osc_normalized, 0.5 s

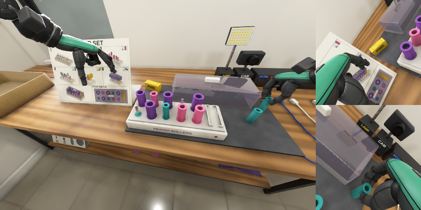R 610 -333 70, 0 1 -100, 100 8 0, 17, tips 15 30 124, 24 63 126, 7 62 125, -10 40 63, -21 39 57. L 537 303 187, 2 0 -100, -86 50 -1, 96, tips 15 9 124, 24 -103 125, 6 -102 125, -10 -40 66, -21 -39 60. Base. Camera 230 18 358, 71 17 -69, 18 -98 -6

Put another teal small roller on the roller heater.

[-0.016, 0.055, 0.448, 0.001, 0.001, 0.023, 0.95, -0.003, 0.006, 0.000, -0.004, -0.014, -0.006, -0.003, -0.007, -0.003, 0.001, 0.002, -0.026, -0.001, 0.006, -0.026, 0.000, 0.000, 0.000, 0.000, 0.000, 0.000, -1.00, 0.000, 0.000, 0.000, 0.000, 0.000, 0.000, 0.000, 0.000, 0.000, 0.000, 0.000, 0.000, 0.000, 0.000, 0.000, 0.000, 0.000, 0.000]
